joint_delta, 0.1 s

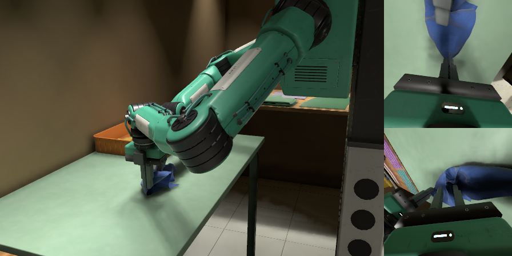R joints 64 10 -101 86 -107 33 -97, 496 189 57, 1 66 -75, -9 -75 -66, 26. L joints 29 53 -52 111 57 -84 -43, 472 290 52, 1 -7 -100, -100 0 -1, 2. Torso joints 743. Base. Camera -27 1189 489, 36 -90 -26, -93 -37 -1

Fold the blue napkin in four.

R512511502520503522524500 L498505501500503503497502 B500500500
